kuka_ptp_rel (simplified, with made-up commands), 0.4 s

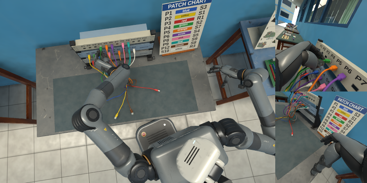R joints -52 50 53 138 97 -70 -3, 305 -418 226, -7 29 -95, 98 18 -1, 96, tips 17 -13 122, 29 106 123, 6 107 125, -18 107 121. L joints 109 45 -121 96 -155 74 10, 718 168 288, 89 -22 -39, -34 -91 -26, 0, tips 16 -42 123, 24 -57 124, 6 -48 123, -13 -40 64. Torso joints 677. Base. Camera 232 141 1196, 20 -8 -98, -41 -91 0

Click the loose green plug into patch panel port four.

R: PTP_REL {A1 0.64, A2 0.96, A3 -0.85, A4 -1.12, A5 -0.12, A6 0.18, A7 0.05}
L: PTP_REL {A1 0.63, A2 0.22, A3 0.22, A4 1.87, A5 0.09, A6 1.95, A7 0.77}
L: SET_ring({ring_x -0.1, ring_y -0.1, ring_z -4.5})
SET_base({forward -0.1, left 0.0, turn_left 0.05})
